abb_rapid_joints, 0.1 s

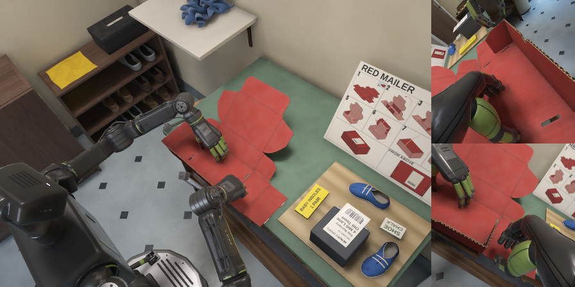R joints 79 53 -64 123 65 -81 66, 465 -149 76, 0 21 -98, 100 7 1, 18, tips 14 32 122, 21 65 124, 4 65 124, -12 68 121, -27 71 110. L joints 71 19 -50 67 88 -87 -49, 556 51 16, 0 -1 -100, -2 100 -1, 78, tips 17 1 124, 21 -92 125, 4 -92 125, -12 -94 122, -28 -95 107. Torso joints 243. Base. Camera 221 -609 1025, 30 54 -79, 74 -66 -17
T_ROB_R: MoveAbsJ [79.1,53.3,-64.1,122.5,64.9,-80.9,65.9], vmax, fine, tool0;
T_ROB_R: g_MoveTo 17.8;
T_ROB_R: Set_thumb [14.0,32.4,122.2];
T_ROB_R: Set_index [20.8,65.4,124.4];
T_ROB_R: Set_middle [4.0,64.9,123.8];
T_ROB_R: Set_ring [-12.1,68.5,121.4];
T_ROB_R: Set_little [-27.4,71.5,109.6];
T_ROB_L: MoveAbsJ [71.0,18.6,-50.2,66.6,87.5,-86.7,-48.6], vmax, fine, tool0;
T_ROB_L: g_MoveTo 78.1;
T_ROB_L: Set_thumb [16.8,1.2,123.9];
T_ROB_L: Set_index [21.3,-91.9,125.4];
T_ROB_L: Set_middle [4.0,-91.8,124.6];
T_ROB_L: Set_ring [-12.4,-93.6,121.6];
T_ROB_L: Set_little [-27.5,-95.3,106.9];
Set_torso [243.3];
Set_base [0.0,0.0,0.0];

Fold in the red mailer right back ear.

T_ROB_R: MoveAbsJ [79.2,55.6,-61.2,119.6,68.8,-78.5,64.2], vmax, fine, tool0;
T_ROB_R: g_MoveTo 28.7;
T_ROB_R: Set_thumb [14.9,25.6,123.9];
T_ROB_R: Set_index [20.8,68.6,124.8];
T_ROB_R: Set_middle [4.1,69.1,125.0];
T_ROB_R: Set_ring [-12.1,69.4,121.4];
T_ROB_R: Set_little [-27.5,72.5,109.6];
T_ROB_L: MoveAbsJ [70.0,18.5,-50.9,66.0,86.9,-86.3,-49.5], vmax, fine, tool0;
T_ROB_L: g_MoveTo 76.1;
T_ROB_L: Set_thumb [14.8,-1.4,124.2];
T_ROB_L: Set_index [21.3,-92.5,125.4];
T_ROB_L: Set_middle [4.1,-92.8,125.7];
T_ROB_L: Set_ring [-12.8,-93.6,121.6];
T_ROB_L: Set_little [-27.7,-95.6,106.2];
